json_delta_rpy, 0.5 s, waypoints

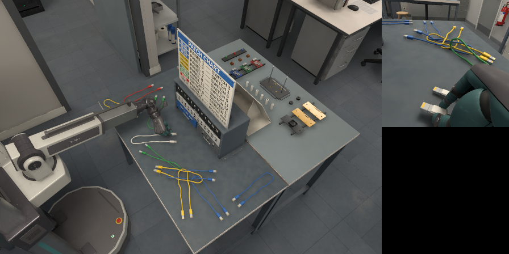R 698 -252 28, 37 -38 -85, -71 -70 0, 0, tips 17 37 123, 16 59 122, 7 32 76, -8 28 69, -17 30 59. Base. Camera 62 -990 1400, 44 40 -80, 67 -74 0

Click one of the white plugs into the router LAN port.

{"arm": {"position": {"x": 0.2, "y": 0.6, "z": 28.4}, "rotation": {"roll": -0.1, "pitch": 0.0, "yaw": 0.3}, "thumb": {"thumb_x": -0.8, "thumb_y": 16.0, "thumb_z": -6.0}, "index": {"index_x": 2.0, "index_y": -13.2, "index_z": -3.9}, "middle": {"middle_x": 0.1, "middle_y": 0.6, "middle_z": -5.5}, "ring": {"ring_x": 0.0, "ring_y": -0.1, "ring_z": -5.0}, "little": {"little_x": 0.1, "little_y": 1.0, "little_z": -1.7}}, "base": {"forward": 0.0, "left": 0.1, "turn_left": 0.0}}
